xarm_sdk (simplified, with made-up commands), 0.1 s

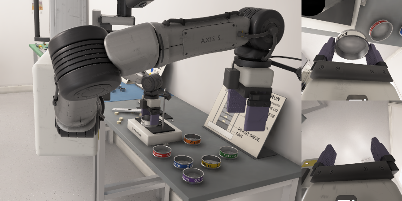R 386 -470 482, 0 0 -100, 0 -100 0, 94. L 314 438 135, 0 -1 -100, 34 -94 0, 81. Base. Camera 107 -1139 721, 12 95 -30, 99 -11 5
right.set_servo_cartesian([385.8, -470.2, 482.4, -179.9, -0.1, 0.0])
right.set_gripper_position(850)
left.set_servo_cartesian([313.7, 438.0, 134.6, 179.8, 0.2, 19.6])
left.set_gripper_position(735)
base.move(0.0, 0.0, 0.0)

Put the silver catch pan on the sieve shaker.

right.set_servo_cartesian([385.9, -470.2, 483.1, -180.0, 0.0, 0.0])
left.set_servo_cartesian([309.0, 495.3, 128.8, 180.0, 0.1, 19.7])
left.set_gripper_position(646)
base.move(0.0, 0.1, 0.0)
